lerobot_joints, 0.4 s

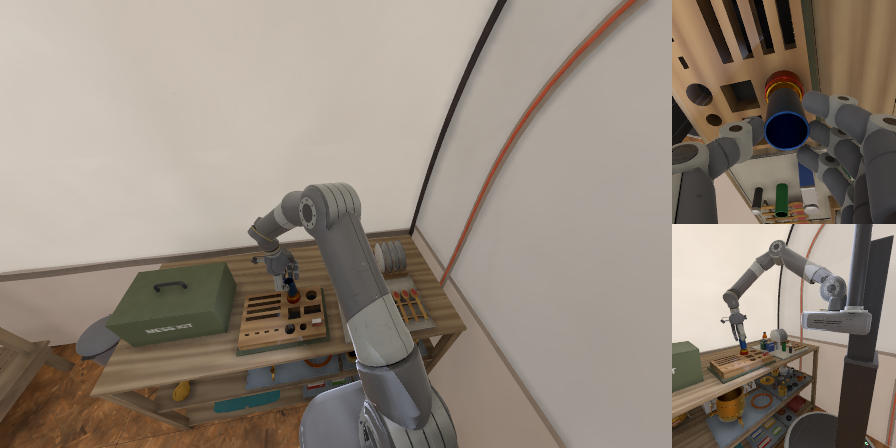R joints -6 49 20 89 -44 63 43, 617 176 176, -6 -15 -99, 93 -37 0, 39, tips 0 -30 175, 30 25 177, 0 33 179, -30 25 177. Torso joints 841. Base. Camera 22 135 960, 74 -21 -64, -27 -96 0
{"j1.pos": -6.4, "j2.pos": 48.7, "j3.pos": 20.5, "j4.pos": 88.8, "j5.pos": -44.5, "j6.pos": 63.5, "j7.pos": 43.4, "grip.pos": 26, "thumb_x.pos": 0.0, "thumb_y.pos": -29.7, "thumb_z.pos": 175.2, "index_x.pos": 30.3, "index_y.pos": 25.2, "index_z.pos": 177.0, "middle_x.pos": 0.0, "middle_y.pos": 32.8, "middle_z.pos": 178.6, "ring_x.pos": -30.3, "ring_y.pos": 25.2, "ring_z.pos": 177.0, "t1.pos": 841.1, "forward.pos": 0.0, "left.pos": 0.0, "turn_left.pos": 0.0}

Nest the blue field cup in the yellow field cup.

{"j1.pos": -6.7, "j2.pos": 49.1, "j3.pos": 20.4, "j4.pos": 88.8, "j5.pos": -44.5, "j6.pos": 62.8, "j7.pos": 44.0, "grip.pos": 16, "thumb_x.pos": 0.0, "thumb_y.pos": -23.7, "thumb_z.pos": 173.8, "index_x.pos": 30.3, "index_y.pos": 25.9, "index_z.pos": 177.1, "middle_x.pos": 0.0, "middle_y.pos": 23.0, "middle_z.pos": 176.6, "ring_x.pos": -30.3, "ring_y.pos": 25.9, "ring_z.pos": 177.1, "t1.pos": 841.1, "forward.pos": 0.0, "left.pos": 0.0, "turn_left.pos": 0.0}
